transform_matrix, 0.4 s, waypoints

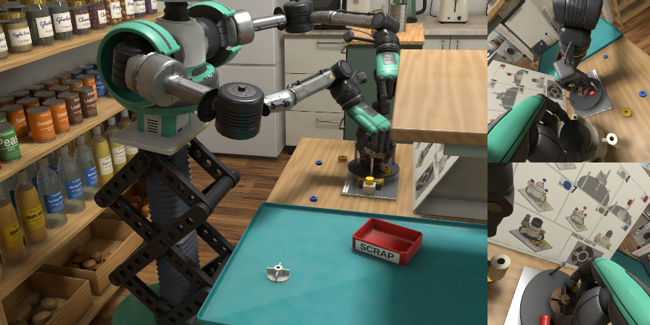R 570 -14 65, 0 -1 -100, 95 -32 0, 28, tips 15 17 124, 15 76 125, 6 44 74, -10 40 66, -21 39 60. L 566 146 150, 0 0 -100, -27 96 0, 27, tips 15 -18 124, 16 -75 125, 6 -45 63, -10 -43 56, -22 -42 51. Base. Camera 685 -1207 558, -33 86 -39, 94 34 -5
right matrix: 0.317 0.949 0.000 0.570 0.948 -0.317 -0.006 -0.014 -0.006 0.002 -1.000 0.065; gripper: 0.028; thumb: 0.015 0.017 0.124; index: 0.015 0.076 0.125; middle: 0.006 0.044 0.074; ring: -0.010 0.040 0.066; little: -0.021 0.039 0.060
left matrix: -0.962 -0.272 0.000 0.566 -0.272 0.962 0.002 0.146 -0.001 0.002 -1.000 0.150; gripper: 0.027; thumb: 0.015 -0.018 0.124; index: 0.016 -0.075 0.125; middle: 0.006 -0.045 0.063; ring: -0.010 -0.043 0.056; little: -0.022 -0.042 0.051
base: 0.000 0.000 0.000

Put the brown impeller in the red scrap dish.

right matrix: 0.316 0.949 0.000 0.570 0.949 -0.316 -0.006 -0.014 -0.006 0.002 -1.000 0.065; gripper: 0.014; thumb: 0.015 0.028 0.124; index: 0.015 0.065 0.125
left matrix: -0.962 -0.272 0.000 0.566 -0.272 0.962 0.002 0.146 0.000 0.002 -1.000 0.150; gripper: 0.012; thumb: 0.017 -0.045 0.117; index: 0.018 -0.048 0.118; ring: -0.010 -0.042 0.056; little: -0.021 -0.041 0.052
